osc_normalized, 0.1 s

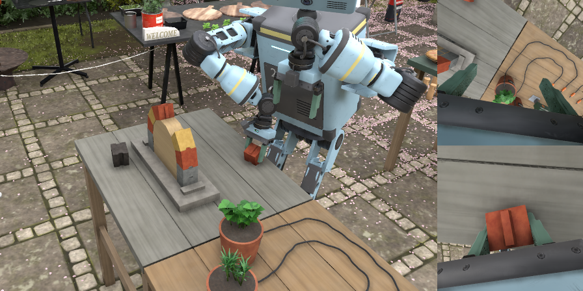R 305 -3 864, 24 -1 -97, -1 -100 1, 55. L 459 224 1219, 0 0 -100, 0 100 0, 110. Base. Camera 1400 750 1771, -64 -54 -55, -66 75 3

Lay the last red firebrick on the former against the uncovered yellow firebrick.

[0.006, -0.003, 0.036, 0.000, 0.000, 0.000, 0.18, 0.000, 0.000, 0.000, 0.000, 0.000, 0.000, -1.00, 0.000, 0.000, 0.000]
